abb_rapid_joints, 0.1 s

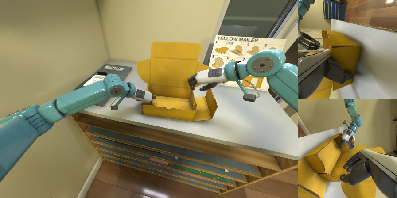R joints 81 34 -57 92 82 -63 -48, 604 -90 1015, 49 7 -87, 1 100 9, 20, tips 15 29 125, 21 64 126, 4 65 125. L joints 62 44 -57 105 58 -50 -49, 593 144 906, 67 7 -74, -6 100 5, 5, tips 14 -39 123, 21 -58 125, 5 -59 124. Torso joints 255. Base. Head 14 43. Camera 167 20 1315, 71 18 -68, 25 -97 0
T_ROB_R: MoveAbsJ [81.1,34.4,-56.7,92.2,81.8,-62.6,-48.2], vmax, fine, tool0;
T_ROB_R: g_MoveTo 20.0;
T_ROB_R: Set_thumb [15.1,29.5,124.6];
T_ROB_R: Set_index [20.9,64.4,125.7];
T_ROB_R: Set_middle [4.2,64.5,125.4];
T_ROB_L: MoveAbsJ [62.4,43.8,-57.1,104.9,58.1,-49.8,-49.3], vmax, fine, tool0;
T_ROB_L: g_MoveTo 4.8;
T_ROB_L: Set_thumb [14.2,-39.0,123.4];
T_ROB_L: Set_index [20.9,-58.4,124.5];
T_ROB_L: Set_middle [4.9,-59.2,124.4];
Set_torso [255.0];
Set_base [0.0,0.0,0.0];
Set_head [14.4,42.9];

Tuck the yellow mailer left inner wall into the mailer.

T_ROB_R: MoveAbsJ [81.8,35.0,-54.2,89.9,85.5,-64.4,-42.8], vmax, fine, tool0;
T_ROB_R: g_MoveTo 25.7;
T_ROB_R: Set_thumb [15.1,26.6,124.6];
T_ROB_R: Set_index [21.0,67.3,125.7];
T_ROB_R: Set_middle [4.2,67.4,125.4];
T_ROB_L: MoveAbsJ [60.4,43.8,-57.9,104.3,55.6,-47.0,-50.5], vmax, fine, tool0;
T_ROB_L: g_MoveTo 0.0;
T_ROB_L: Set_thumb [20.1,-58.8,114.7];
T_ROB_L: Set_index [20.4,-49.4,121.2];
T_ROB_L: Set_middle [4.5,-58.5,124.6];
Set_torso [254.0];
Set_base [0.0,-0.1,0.0];
